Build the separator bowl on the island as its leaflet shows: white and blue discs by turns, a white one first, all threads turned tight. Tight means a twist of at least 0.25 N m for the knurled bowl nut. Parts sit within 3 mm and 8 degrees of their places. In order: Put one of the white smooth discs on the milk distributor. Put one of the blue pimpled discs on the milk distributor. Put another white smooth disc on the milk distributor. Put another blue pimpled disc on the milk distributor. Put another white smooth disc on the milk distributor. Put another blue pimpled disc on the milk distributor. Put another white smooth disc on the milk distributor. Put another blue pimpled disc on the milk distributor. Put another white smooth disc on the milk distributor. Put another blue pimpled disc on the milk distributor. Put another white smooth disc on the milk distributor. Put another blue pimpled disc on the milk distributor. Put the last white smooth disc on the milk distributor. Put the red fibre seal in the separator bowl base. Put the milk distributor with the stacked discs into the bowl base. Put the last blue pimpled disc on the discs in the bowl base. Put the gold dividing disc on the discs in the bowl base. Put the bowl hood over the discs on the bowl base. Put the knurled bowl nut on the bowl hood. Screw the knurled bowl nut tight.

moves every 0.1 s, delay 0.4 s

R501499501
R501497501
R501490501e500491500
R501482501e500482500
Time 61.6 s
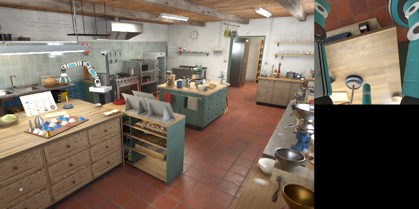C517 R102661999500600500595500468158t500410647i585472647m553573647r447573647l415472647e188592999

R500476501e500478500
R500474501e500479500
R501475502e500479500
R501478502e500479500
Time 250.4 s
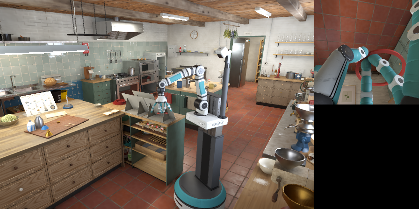C517 R511654689502599483514483402005t500491647i596469642m506508646r493509647l411471645e598565738

B472496515
B476496513
B479496511
B482497509
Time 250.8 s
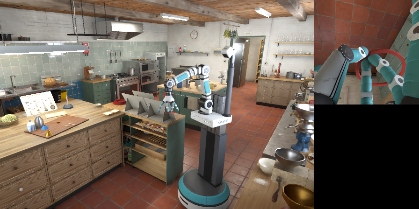C517 R528654693503598483520483403005t500491647i596469642m506508646r493509647l411471645e612565747

B486498507
B489498506
B492499504
hold
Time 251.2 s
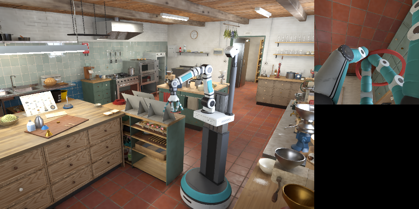C517 R538654696504598483523483404005t500491647i596469642m506508646r493509647l411471645e621565753

B498500501
B496499504
Rt499507496 B491498508
Rt499507496 B485497513
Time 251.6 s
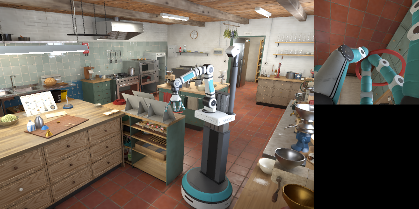C517 R543654697504598483525483405005t500491647i596469642m506508646r493509647l411471645e625565756

Rt499507496 B479497517
Rt499507496 B474496521
Rt499507496 B470495525
Rt499507496 B466494530
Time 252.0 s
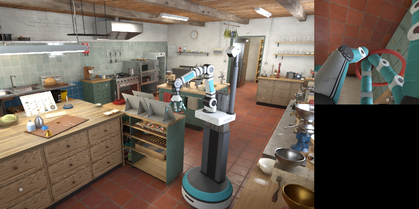C517 R545654697505599483526483405004t500491647i596469642m506508646r493509647l411471645e627565757

Rt499507496 B461492534
Rt499507496 B457491537
Rt499507496 B453491540
Rt499507496 B449490544
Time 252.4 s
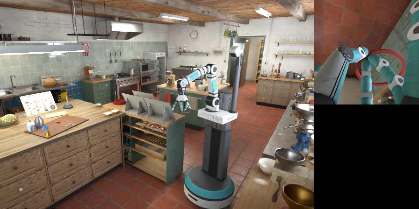C517 R560654698506599484533483407004t500491647i596469642m506508646r493509647l411471645e636565764

Rt499507496 B445489547
Rt499507496 B442488550
Rt499507496 B439488552
Rt499507496 B436487554
